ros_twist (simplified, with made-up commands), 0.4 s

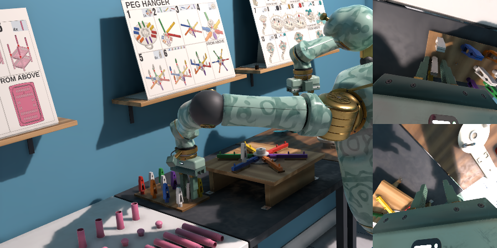R 469 -213 190, 1 -1 -100, -54 -84 0, 40. L 555 333 34, 0 2 -100, 100 -2 0, 28. Base. Camera -442 1325 610, 68 -69 -24, -72 -69 -9

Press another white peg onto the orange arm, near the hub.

right_twist: {linear: {x: 0.000, y: 0.000, z: 0.000}, angular: {x: 0.00, y: 0.00, z: 0.00}}
right_gripper: {position: 0.040}
left_twist: {linear: {x: -0.001, y: 0.001, z: -0.001}, angular: {x: 0.00, y: 0.00, z: 0.00}}
left_gripper: {position: 0.000}
cmd_vel: {linear: {x: 0.000, y: 0.000}, angular: {z: 0.000}}
